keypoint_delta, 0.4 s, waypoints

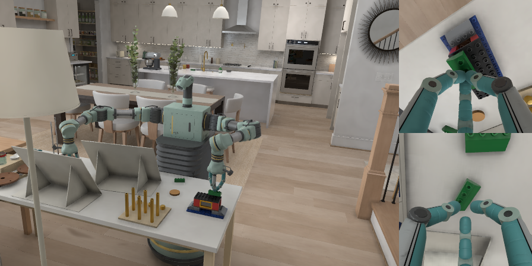R -732 765 1694, 0 100 0, 54 0 84, 18, tips 0 -17 147, 15 8 147, -15 8 147. L 113 705 1381, 0 100 0, -30 0 -95, 0, tips 0 8 147, 6 -4 147, -5 -3 147. Base. Camera 833, 1 29 96, 100 -5 0

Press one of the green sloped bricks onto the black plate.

R500504500497499495501499503t500500500i500500500m500500500 L500500500499500496502500504t500490495i487507492m513508491 B500500500
